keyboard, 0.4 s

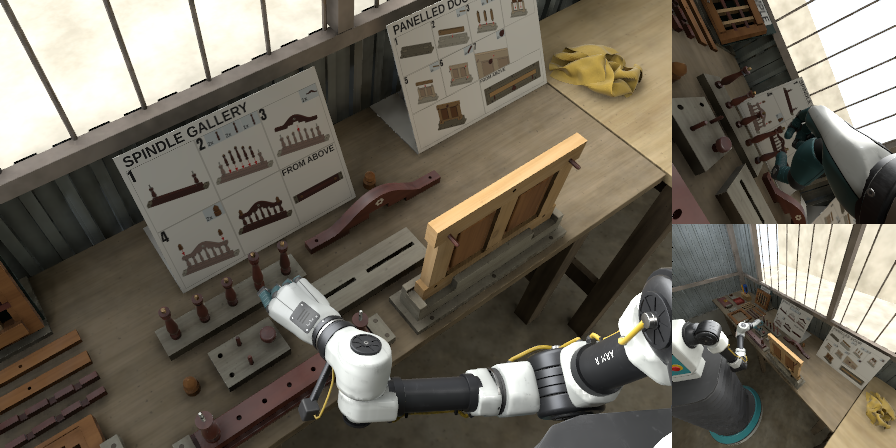R -84 902 470, -14 77 62, -80 -45 39, 12, tips 18 28 106, 18 67 108, 6 43 75, -10 40 66, -22 39 59. Base. Camera 1051, 0 82 58, 100 0 0

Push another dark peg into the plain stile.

> a54 f56 s31 k17 q2 l12
